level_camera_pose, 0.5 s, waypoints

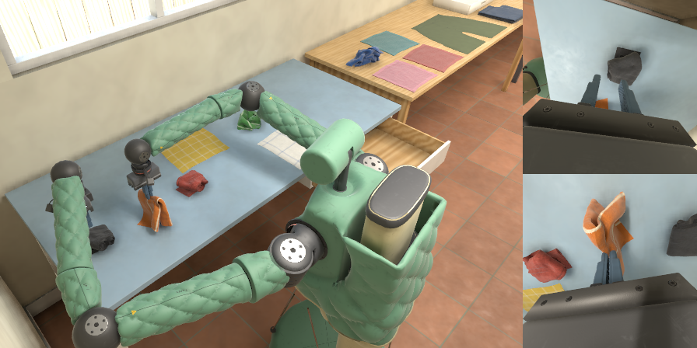R -432 1099 1138, 0 100 0, -71 0 -70, 2. L -601 1049 964, 0 100 0, -69 -1 72, 34. Base. Camera 2031, -1 66 75, 100 1 0
R392775535500600500429500430002 L350762491500600500431499572034 B500500500

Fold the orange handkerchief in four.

R398769526500600500429500430001
